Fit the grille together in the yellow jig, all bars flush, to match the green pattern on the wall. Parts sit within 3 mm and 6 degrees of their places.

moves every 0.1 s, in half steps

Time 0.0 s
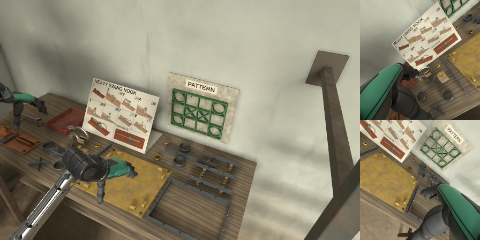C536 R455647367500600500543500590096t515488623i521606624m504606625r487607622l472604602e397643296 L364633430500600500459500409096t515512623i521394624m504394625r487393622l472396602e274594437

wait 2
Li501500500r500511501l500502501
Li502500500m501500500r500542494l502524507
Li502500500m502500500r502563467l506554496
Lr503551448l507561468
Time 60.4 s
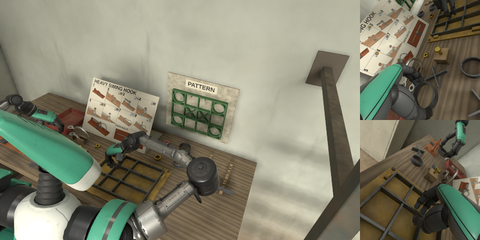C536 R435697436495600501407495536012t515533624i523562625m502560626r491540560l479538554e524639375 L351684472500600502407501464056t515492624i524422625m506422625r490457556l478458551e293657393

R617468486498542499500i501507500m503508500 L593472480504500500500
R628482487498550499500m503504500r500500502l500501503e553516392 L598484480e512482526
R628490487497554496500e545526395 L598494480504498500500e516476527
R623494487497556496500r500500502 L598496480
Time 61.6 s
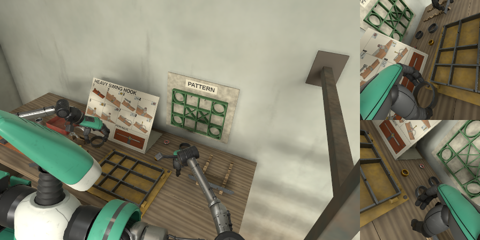C536 R508691428498600502495498600028t514525624i524569625m507568625r490540566l478539560e540657325 L412680460499599510407503463056t515492624i524422625m506422625r490457556l478458551e311643414

R625494488497556496500 L590514483e559474539
R629496488497556496500 L581524483503500499500
R625502488497548496500 L564532486504500497500
R613510489499540497500 L550538488
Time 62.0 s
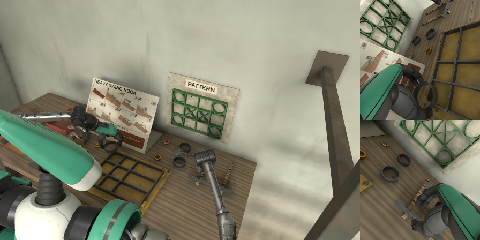C536 R533691426499600501529500596028t514525624i524569625m507568625r490540566l478539560e539663320 L428685457500599512407504463056t515492624i524422625m506422625r490457556l478458551e323639421

R584526491499530497500 L530544492503500499500
R554538494499520497500 L515544496
R526534497 L503532499
R510514498498504499500
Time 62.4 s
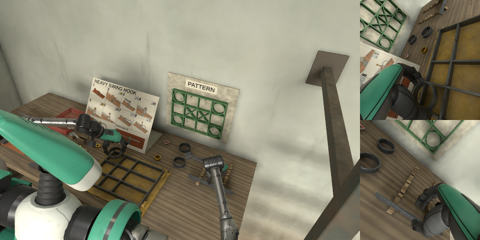C536 R543697424500600500541500591028t514525624i524569625m507568625r490540566l478539560e538666318 L431693457500599513407505463056t515492624i524422625m506422625r490457556l478458551e326641424

L498500499
hold
R500500500
hold
Rt501502500i500499500m500499500
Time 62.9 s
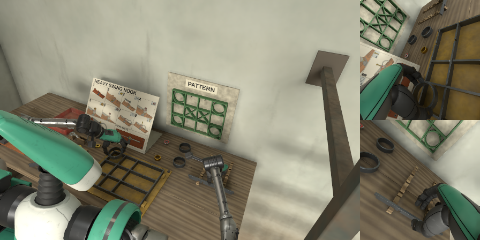C536 R543697424500600500541500591028t514525624i524569625m507568625r490540566l479539560e538665319 L431693457500599513407505464056t515492624i524422625m506422625r490457556l478458551e326641424

R499510497t501505500i500496500m500496500 L498502499
R500524496 L496508498
R500534496t500504500i500496500m500496500 L498512499502498501500
R500534496t500504500i500496500m500496500e498506490 L500512500
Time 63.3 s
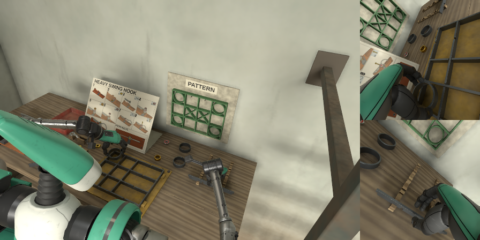C536 R543702424500600500541500591018t515531624i524564625m507564625r490540566l479539560e538667318 L430695457500599514407505463056t515492624i524422625m506422625r490457556l478458551e325642424

R499528497i500496500m500496500e498502490 L504508497
R498518499t500504500i500495500m500496500e499500497 L504504495
R500508500t500504500i500495500m500496500e500500496 L503502495499502497500
Rt500504500i500495500m500496500 L498504495498502495500t503471496i498515497
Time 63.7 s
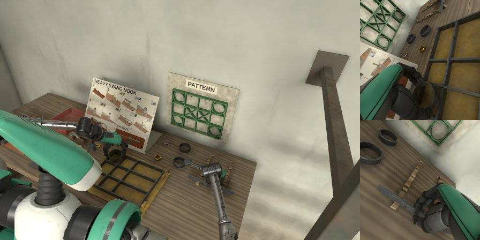C536 R543705424500600500541500591009t515535624i524559625m507559625r490540566l479539560e538667317 L431696456500599514407505463056t515492624i524422625m506422625r490457556l478458551e326642424

Rt500504500i500495500m500496500 L493504497496500494500
Rt500504500i500495500m500496500 L491502496495500491500
Rt499504500i500500499m500495500 L494504499493500497500
Rt500502499i500498499m500499500 L497508501488500501500e505496503
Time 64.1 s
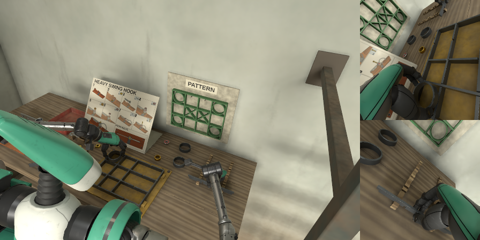C536 R543705424500600500541500591002t515538625i524556625m507556626r490540566l479539560e538667317 L430697456504599510407507463056t517493624i524422625m506422626r490457556l478458551e323644423

Rt501512495i498493497m499495497r500501498l500501499 L503508508484500506500e520494509
Rt502521491i497487496m499490494r500500497l501500497 L505510509481500509500
Rt503525489i497486495m499488493r500500497l501501497 L504508506486500507500
Ri497486494r500500497 L501506503
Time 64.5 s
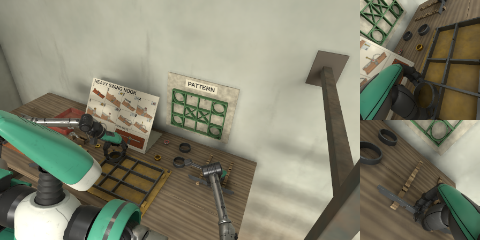C536 R543705424500600500541500591000t515540624i524554626m507555625r490540563l479540557e538667317 L430698456500600499407499463056t516493624i524422625m506422626r490457556l478458551e327643425

Rm498488494r500500497l501500498
Rm498488494r500500497l500500498 L500504500500500500500t501470496i498514498m500513496
Rr500500497l500500498
hold
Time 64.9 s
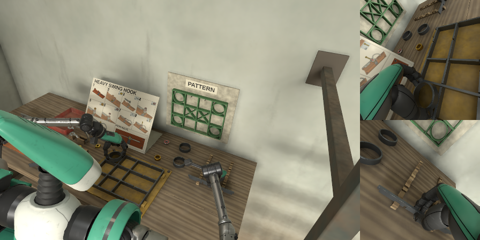C536 R543705424500600500541500591000t515540624i523554625m505555625r490540560l479540555e538667317 L430698457499600498407499463056t516493624i523422625m506422626r490457556l478458551e328643425

Rr500501498l502498500
hold
hold
Rr500500499
hold
Lt500470496
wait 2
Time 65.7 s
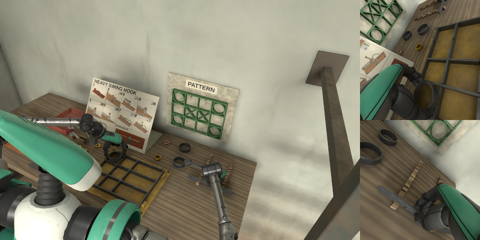C536 R543705424500600500541500591000t515540624i523554625m505555625r490541558l480538554e538667317 L430698456499600498407499463056t516493624i523422625m506422626r490457556l478458551e328643426

hold
hold
R492472498500496500500 Lt500482499i499509499m500508498
R478446499500490500500 L500502500t500497500i500501500m500502500
R445436499501474498500 L498500499t500501500i500499500m500499500
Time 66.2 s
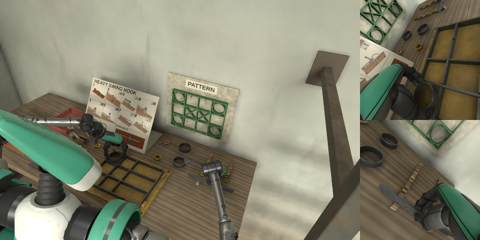C536 R542701424500600500538500592000t515540624i523555625m505555625r490541558l480538554e538666317 L430698457499600498407499463057t515494624i523422625m506422626r490457556l478458551e328643426

R417448498501460498500 L496494498t500501500i500498500m500498500
R402466498500450500500 L490474498t500501500i500498500m500498500
R400480497499446502500 L478454496501502498500t501502500i500498500m500498500
R404488497499444502500 L446454488500506500500t500506500i500491500m500490500r500501502l500501501
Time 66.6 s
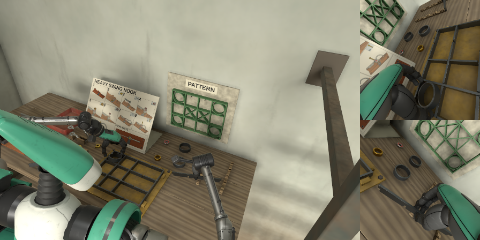C536 R524693423501600500508500600000t515540624i523555625m505554625r490541558l480538554e538665318 L428694456500600499407499463062t515495624i523419625m506419626r490457556l478458551e325643424

R409492497500444500500 L415468478500510500500t500510500i500486500m500485499r500502506l501502505
R410492498500444500500 L391484473500512500500t500511500i500486500m500485499r500501505l500501504e409526440
R413492497500444500500 L380496473500516500500t500505500i500491500r500501503l500500504e407534430
R415494498501444503500 L379502472500518500500t500500499r500500502l500501504e413540422
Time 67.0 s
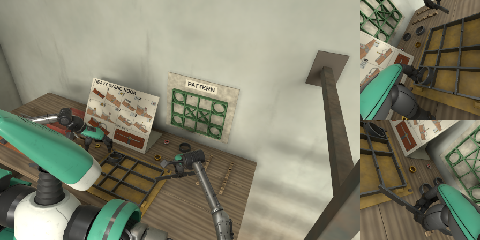C536 R506691423501600500470500595000t515540624i523555625m505554625r490541558l480538554e539660322 L409689451500600500404500471089t515507624i523403625m506403625r490459561l478460555e309647413

R415498498499446502500 L379508470500518500500t500498500l501501504e422546417
R414494499499446502500 L381508471500518500500r500500502l501501503e431546412
R412492499499444502500 L381510471499518502500r500500502e443544409
R409494497499444502500e499458555 L391514473499516502500l500500501
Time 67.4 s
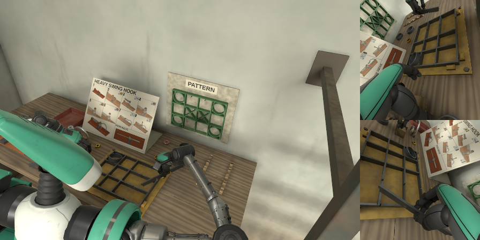C536 R489691423501600500436501577000t515540624i523555625m505554625r490541558l480538554e540653330 L385691445501600501402501483089t515505624i523402625m506402625r490459563l479461559e294657395

R403496499502446501500 L407522476499512502500r500500502
R402504498501448503500 L435536483497508501500
R405512500499454502500 L460542490
R428526499499466502500 L484530497r500501501
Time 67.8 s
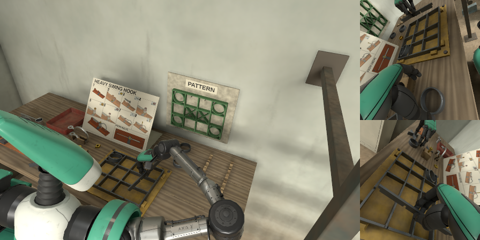C536 R469692422501600500413501550000t515540624i523555625m505554625r490541558l480538554e538644343 L371698442501600500401501488089t515505624i523402625m506402625r490459565l479461560e289662383

R453536500499478502500 L496512500500502500500
R478528499501490503500 L500500500
R494512499
hold
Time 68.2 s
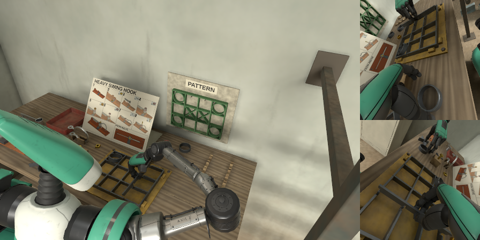C536 R463697422500600500409500541000t515540624i523555625m505554625r490541558l480538554e536643348 L370699442501600500401501489089t515505624i523402625m506402625r490460566l479461560e289663382

hold
hold
R500500500 L500502500t500495500i500505500m500505500
R502504501500498504500 L499506497
R504506502499496506500 L499510497t500495500i500504500m500505500
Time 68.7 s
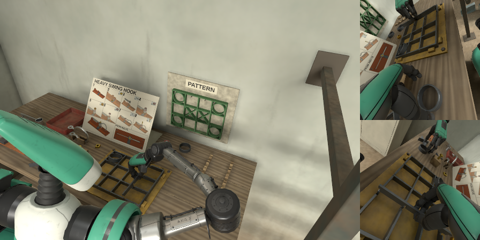C536 R463697422499600500409499540000t515540624i523555625m505554625r490541558l480538554e537643348 L370700442501600500401501489081t515501625i523406626m506405625r490460566l479461560e289663382

R504508502499496506500 L496512498t500496500i500504500m500505500
R502508501 L496512498499500502500t500495500i500504500m500505500
R500510500 L496512498i500504500m500505500
R500508500 L499510497t500496500i500504500m500505500
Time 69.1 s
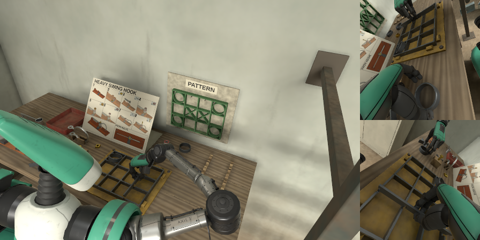C536 R463699423496600500408497539000t515540624i523555625m505554625r490541558l480538554e537645348 L369702441500600500401500489070t515496624i523411625m506411625r490460566l479461560e289663382

R501510498 L499512497t500496500i500504500m500505500
R501510498 L501512498t500496500i500504500m500505500
R500510500 L500510500t500496500i500504500m500505500
R500510500 Lt500501500i500505500m500505500
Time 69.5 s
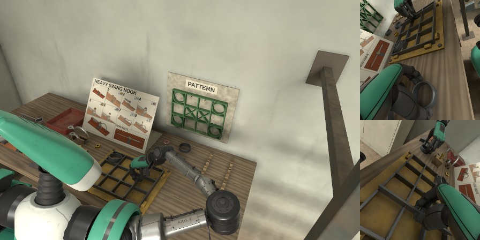C536 R464702422497600500408497539000t515540624i523555625m505554625r490541558l480538554e537645348 L369705441500600500401500489061t515493624i523416625m506417625r490460566l479461560e289663381

R500510500 Li501505500m500501500
R498510499 Li501505500
R500510500 Li500505500m500499500
R500510500 Lt500495500i500502500m500502500
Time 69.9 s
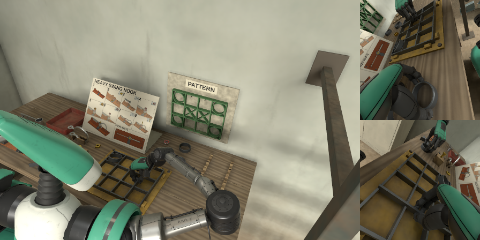C536 R463704423496600500408497539000t515540624i523555625m505554625r490541558l480538554e537646349 L369705441500600500401500489061t515495624i524420626m506418625r490460566l479461560e289663381

R500506500 Lt500483499i499506499m500507499r500499498l500500498
Lt501473497i499511498m500512497r500500497l501500497
Lt502471496i499513498m500513497
Lt502471496i498516498m500515497r500500497l501499497
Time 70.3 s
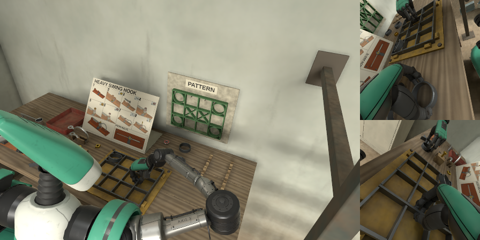C536 R463705423496600500408497539000t515540624i523555625m505554625r490541558l480538554e537646349 L369705441500600500401500489056t515491624i524421625m506420625r491460564l479461557e289663381

Lr500500497
Ll500500498
Lt502470495r499500497l500500498
hold
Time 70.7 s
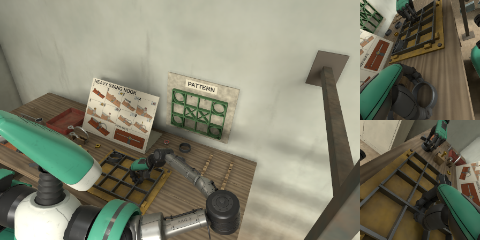C536 R463705423497600500408497539000t515540624i523555625m505554625r490541558l480538554e537646349 L369705441500600500401500489056t515492624i524422626m506421625r490460560l479460554e289663381

Li499515497r500499497l500499498
Rt502514495i499492497m500493497l499500500 L501492498
Rt500501500i500499500m500499500l499500500 L505478498
Rt500499500i500501500m500501500l501500500 L511464496r499499498l500499499
